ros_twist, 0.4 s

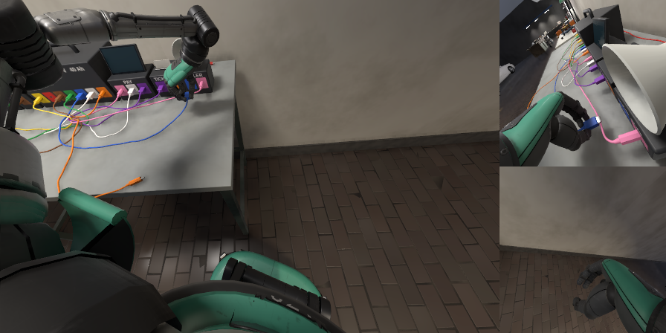R 394 -385 360, 1 1 -100, 96 -27 0, 24, tips 15 27 124, 24 66 125, 6 66 125, -10 40 66, -21 39 59. L 553 437 53, 6 11 -99, 51 -86 -7, 9, tips 14 -32 124, 23 -59 125, 6 -54 124, -10 -43 56, -22 -42 51. Base. Head 21 46. Camera 164 29 384, 48 25 -84, 35 -93 -8

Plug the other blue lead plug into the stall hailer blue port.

right_twist: {linear: {x: 0.000, y: 0.000, z: 0.000}, angular: {x: 0.00, y: 0.00, z: 0.00}}
right_gripper: {position: 0.024}
right_thumb: {thumb_x: 0.000, thumb_y: 0.000, thumb_z: 0.000}
right_index: {index_x: 0.000, index_y: 0.000, index_z: 0.000}
right_middle: {middle_x: 0.000, middle_y: 0.000, middle_z: 0.000}
right_ring: {ring_x: 0.000, ring_y: 0.000, ring_z: 0.000}
right_little: {little_x: 0.000, little_y: 0.000, little_z: 0.000}
left_twist: {linear: {x: 0.081, y: 0.034, z: 0.001}, angular: {x: 0.00, y: -0.01, z: -0.02}}
left_gripper: {position: 0.000}
left_thumb: {thumb_x: 0.000, thumb_y: 0.000, thumb_z: 0.000}
left_index: {index_x: 0.000, index_y: 0.000, index_z: 0.000}
left_middle: {middle_x: 0.000, middle_y: 0.000, middle_z: 0.000}
left_ring: {ring_x: 0.000, ring_y: 0.000, ring_z: 0.000}
left_little: {little_x: 0.000, little_y: 0.000, little_z: 0.000}
cmd_vel: {linear: {x: 0.000, y: 0.000}, angular: {z: 0.000}}
head: {pan: 0.00, tilt: 0.00}
